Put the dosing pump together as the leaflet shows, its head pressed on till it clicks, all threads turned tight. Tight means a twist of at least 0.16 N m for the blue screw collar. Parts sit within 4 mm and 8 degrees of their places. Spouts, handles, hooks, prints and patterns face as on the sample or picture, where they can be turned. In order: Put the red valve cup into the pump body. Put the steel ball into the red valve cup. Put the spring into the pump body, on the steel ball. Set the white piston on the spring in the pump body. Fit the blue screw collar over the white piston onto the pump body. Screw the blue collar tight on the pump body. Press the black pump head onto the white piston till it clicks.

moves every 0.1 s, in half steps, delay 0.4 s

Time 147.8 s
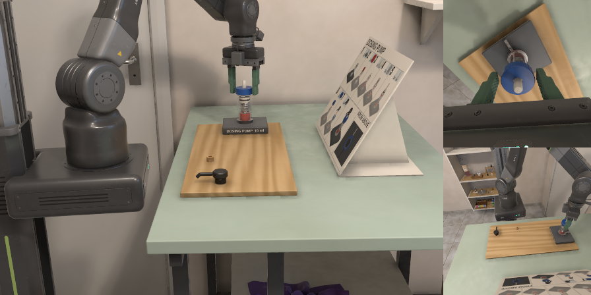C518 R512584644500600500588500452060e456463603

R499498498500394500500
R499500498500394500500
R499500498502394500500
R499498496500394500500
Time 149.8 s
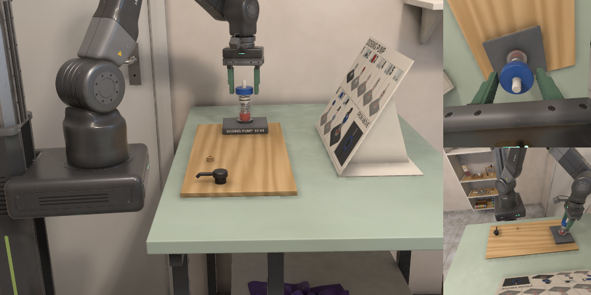C518 R512584643500600500401500511060e456463603

R500498498500394500500
R498498500500394500500
R499498498502392500500
R499498498502392500500
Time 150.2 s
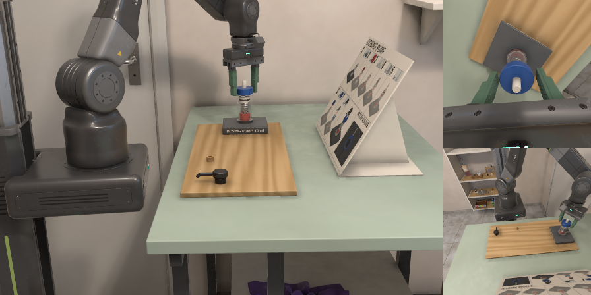C518 R512584643500600500422500438060e456463603

R499498498500394500500
R499498498500394498500
R499498498500402500500
R499498498500438500500
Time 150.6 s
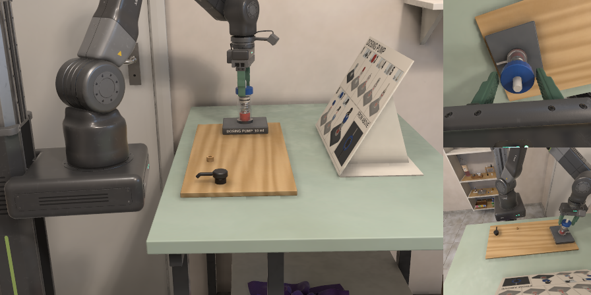C518 R512584643500600500489500401060e456463603

R500500498500476500500
hold
R499498498502500500485
hold
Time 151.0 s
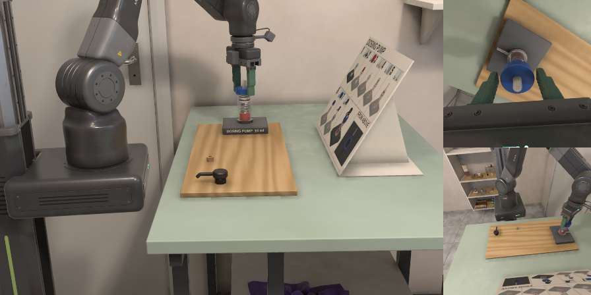C518 R512584643500600499557500418060e456463603

hold
hold
hold
hold
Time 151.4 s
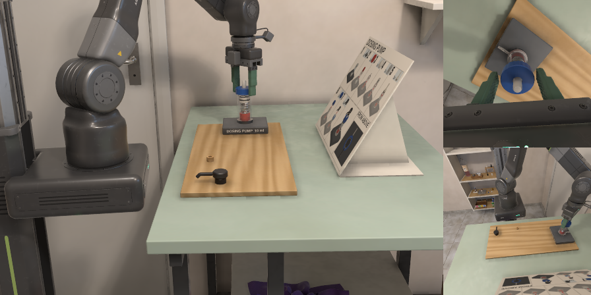C518 R512584643500600500561500421060e456463603

R498500500500508500500
R498500500500546500495
R498500500500586500500
R499500498500608500500
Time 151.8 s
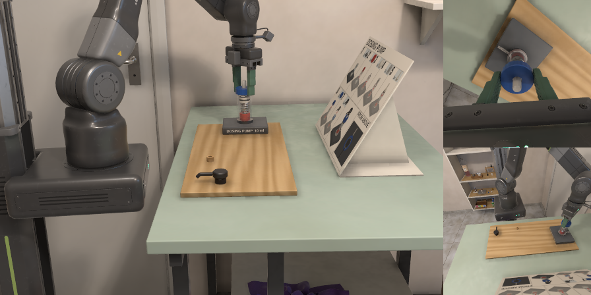C518 R512584643500600500561500421049e456463603

R499500498500612500500
R499500498500612500500
R499500498500610500500
R499500498500610500500
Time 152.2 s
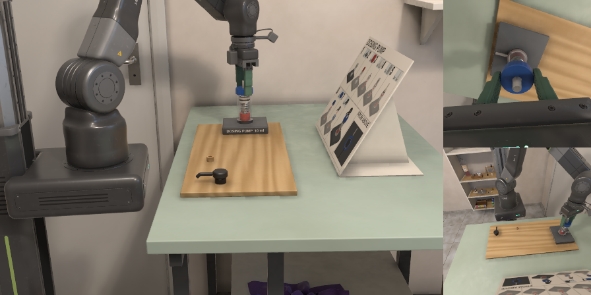C518 R512584643500600500523500403049e456463603

R499500498500612500500
R499500498500612500500
R499500498500612502500
R499500498500610502500
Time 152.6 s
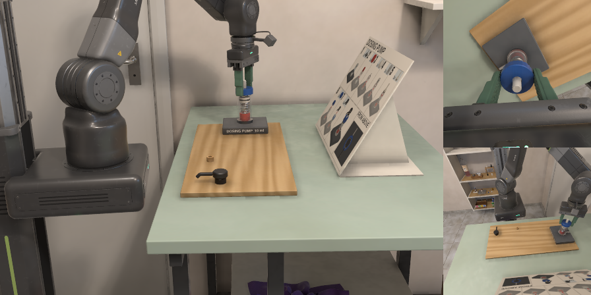C518 R512584643500600500445500416049e456463603

R499500498500610500500
R499500498500612500500
R499500498500612500500
R497500497500612500500
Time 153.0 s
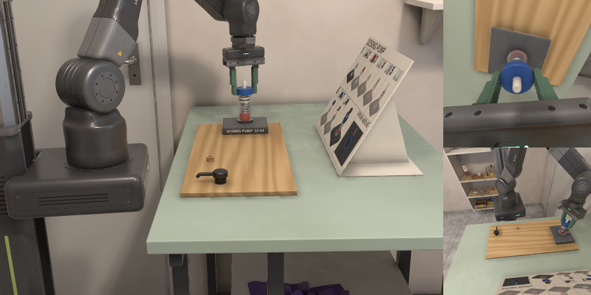C518 R512584643500600500401500483049e456463603

R497500497500612500500
R497500497500610500500
R497500497502610500500
R497500497502612500500
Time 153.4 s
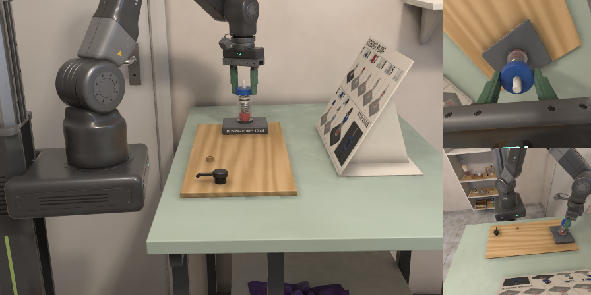C518 R512584643500600500420500560049e456463603

R497500497500612500500
R496500499500612500500
R496500499502610500500
R496500499502610500500
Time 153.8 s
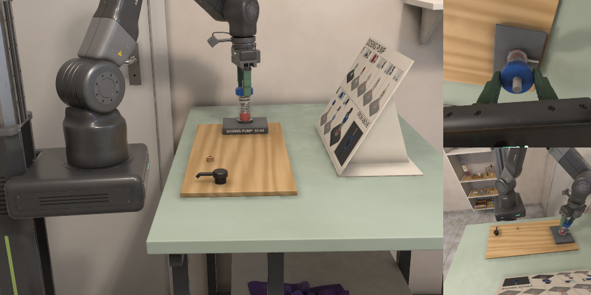C518 R512584643500600500489500599049e456463603

R498500500500612500500
R498500500500612500500
R498500500500604500511
R498500500500566500500
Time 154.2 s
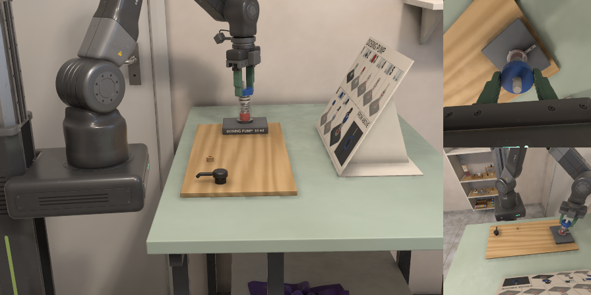C518 R512584643500600500565500576049e456463603

hold
R498500500500504498500
R499498498
hold
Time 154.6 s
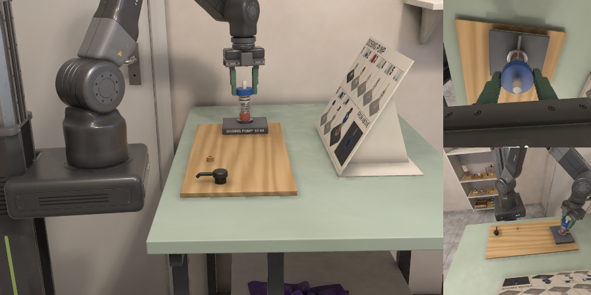C518 R512584643500600500599500510049e456464604

hold
hold
R499498498500454500500
R499498498500410500500
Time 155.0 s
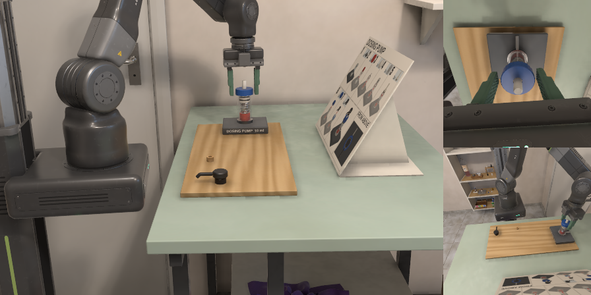C518 R512584643500600500600500506060e456464604

R499498498500390500500
R499498498500388500500
R499500498500388502500
R499500498500390502500
R500498498500390500500
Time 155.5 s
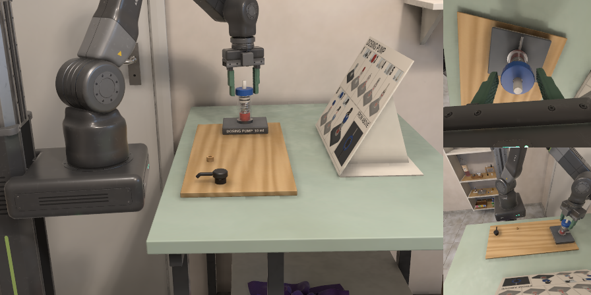C518 R512584643500600500593500537060e456463603

R500498498502388500500
R499498498500388500500
R499498498500390500500
R498498500500390500500
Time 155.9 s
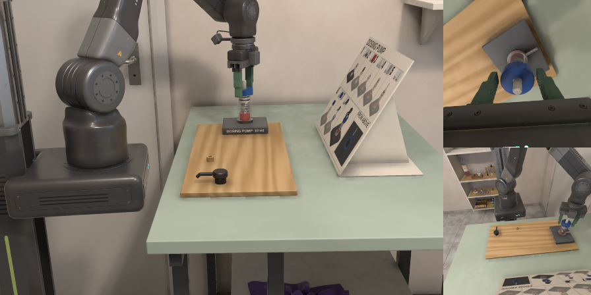C518 R512585643500600500537501593060e456464604

R499498498500390500500
R499500498500388500500
R499498498500388500500
R499498498500388500500
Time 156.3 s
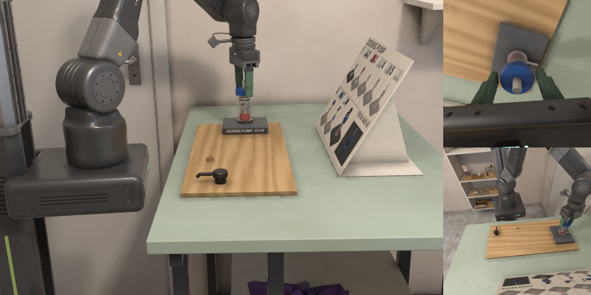C518 R512584643500600500457500590060e456464603

R499498498500390500500
R499500498500390500500
R499498498500388500500
R499498498500388500500
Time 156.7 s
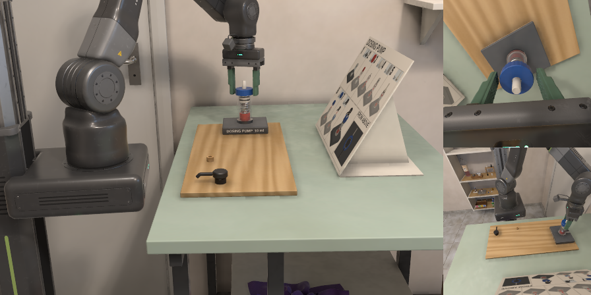C518 R512585643500600500405500531060e456464604

R499498498502390500500
R499500498502390500500
R500498498500388500500
R500498498500388500500
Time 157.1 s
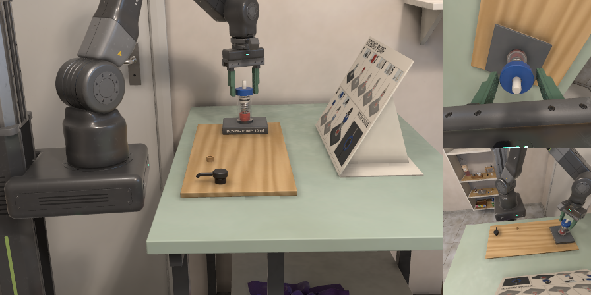C518 R512584643500600500412500452060e456464604

R499498498500390500500
R499498498500390500500
R499498498500396500500
R499500498502434500500
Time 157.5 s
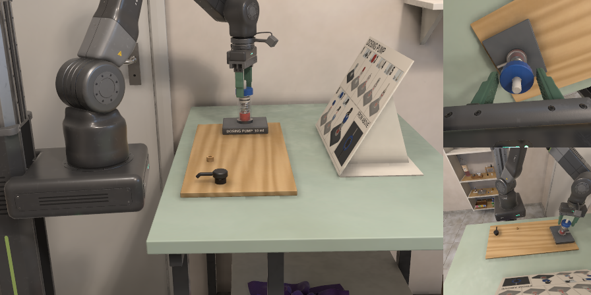C518 R512584643500600500475500403060e456464604

R499500498502476500500
R499498498
R499498498500500498484
R499498498
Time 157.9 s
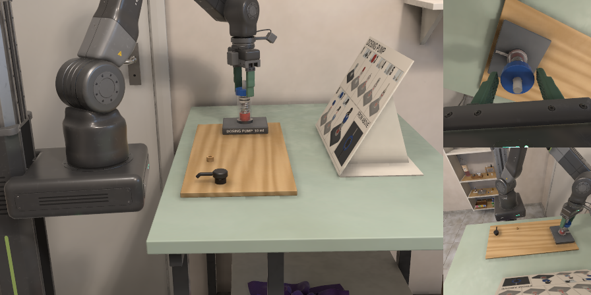C518 R512584643500600499552500414060e456464604

R499498498500500500500
hold
R498498500500508500500
R498498500500546500500
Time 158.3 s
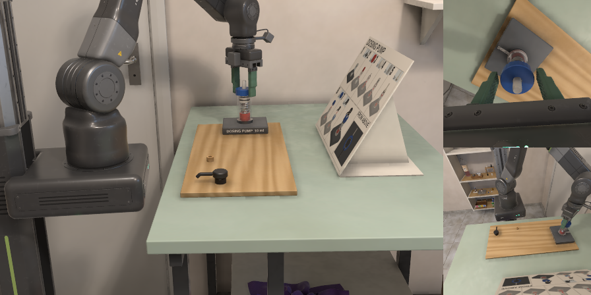C518 R512585643500600500561500421060e456463603

R498498500500586500500
R499498498500608500500
R499498498500610500500
R499498498500610500500
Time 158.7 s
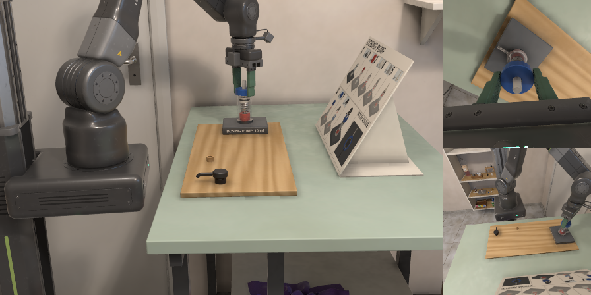C518 R512585643500600500559500419049e456463603

R499498498500612500500
R499498498500612500500
R499498498500612500500
R499498498500612500500
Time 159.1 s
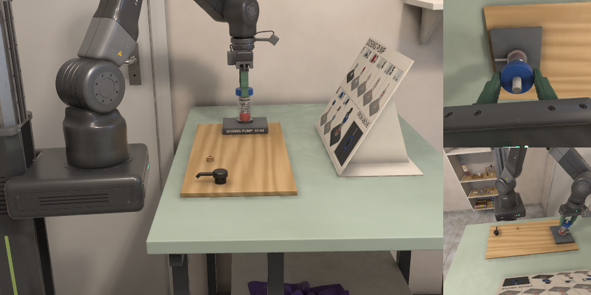C518 R512585643500600500493500400049e456464603

R499498498500610500500
R499498498500610500500
R499498498500612500500
R499498498500612500500
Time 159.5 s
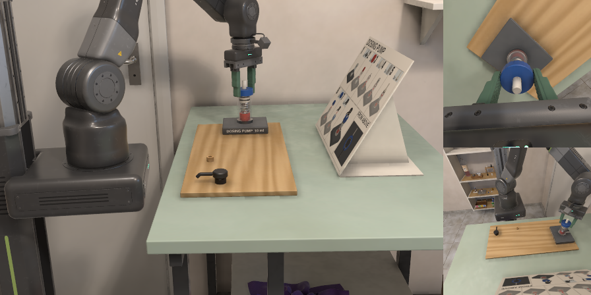C518 R512585643500600500422500437049e456464604

R499498498500610500500
R497498497500610500500
R497498497500612500500
R497498497500612500500
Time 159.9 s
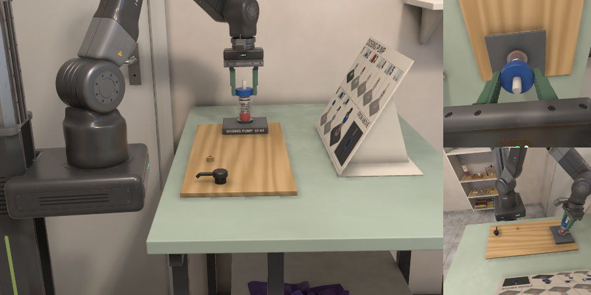C518 R512585644500600500401500513049e456464604

R497498497500612500500
R497498497500612500500
R497498497500610500500
R497498497500610500500
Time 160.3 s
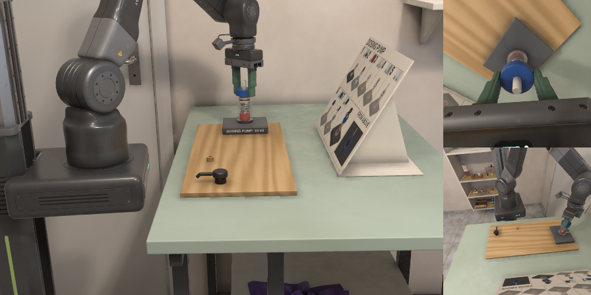C518 R512585643500600500442500581049e456464604

R496498499500612500500
R496498499500612500500
R496498499500612500500
R498498500500610500500
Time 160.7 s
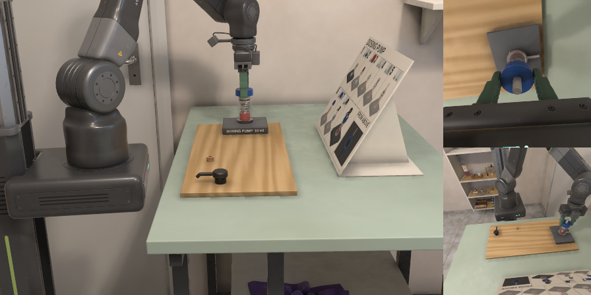C518 R512585643500600500519500598049e456464604

R498498500500604500511
R498498500500566500500
R498498500500524500500
R498498500500504500500
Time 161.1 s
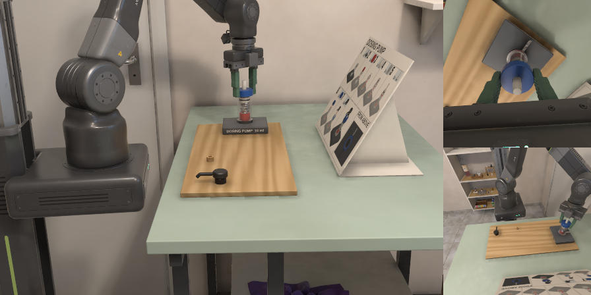C518 R512585643500600500585500553049e456464604

hold
hold
hold
hold
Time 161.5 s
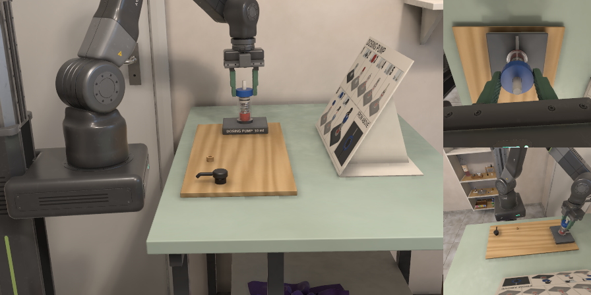C518 R512585643500600500600500506051e456464604

R499498498500454500500
R499498498500410500500
R499498498500390500500
R499500498502388500500
R499500498502388500500
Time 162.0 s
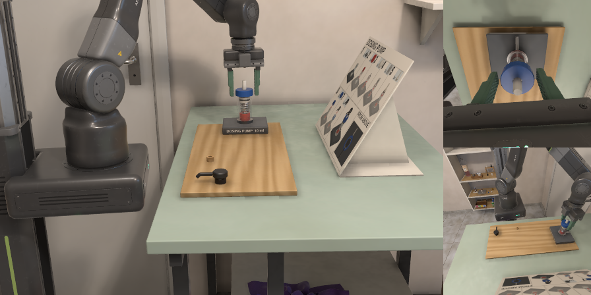C518 R512585643500600500600500506060e456464604

R499498498500390500500
R499498498500390500500
R499498498500388500500
R499498498500388500500
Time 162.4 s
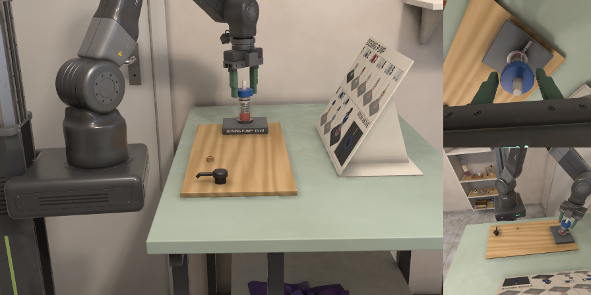C518 R512585643500600500570500571060e456464604

R499498498500390500500
R500498498500390500500
R500498498500388500500
R499498498500388500500
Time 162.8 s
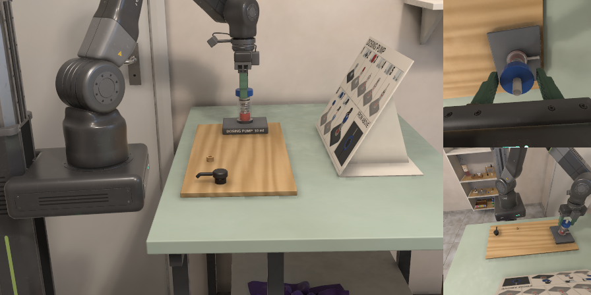C518 R512585643500600500497500600060e456464604

R499500498500390500500
R499500498500390500500
R499498498500388500500
R499498498502388500500
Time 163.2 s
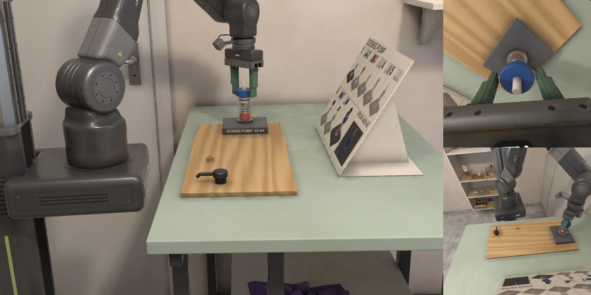C518 R512585643500600500425500566060e456464604

R499498498502390500500
R499498498500390500500
R499498498500388498500
R499498498500388498500
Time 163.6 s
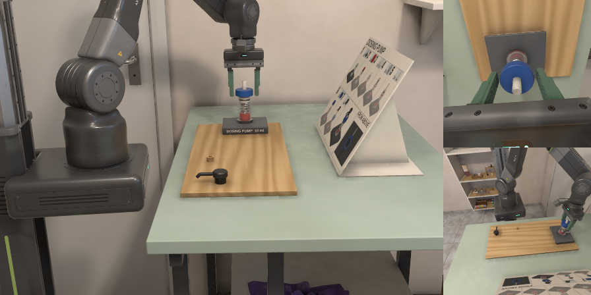C518 R512585643500600499400500491060e456464604

R499498498500390500500
R499498498500390500500
R500500498500390500500
R499498498500388500500
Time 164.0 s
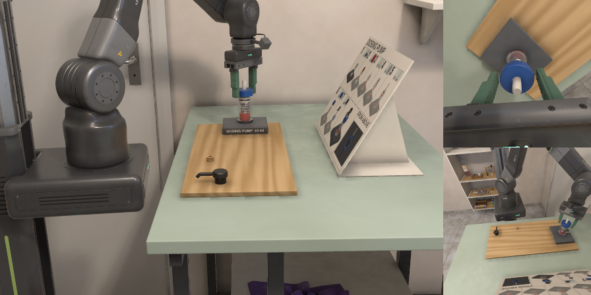C518 R512585643500600500439500421060e456464604

R499498498500396500500
R499498498502434500500
hold
R499498498500496500500
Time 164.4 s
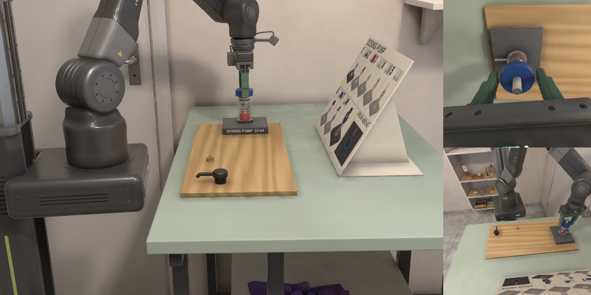C518 R512585643500600500515500401060e456464604

R499498498500500500484
hold
hold
hold
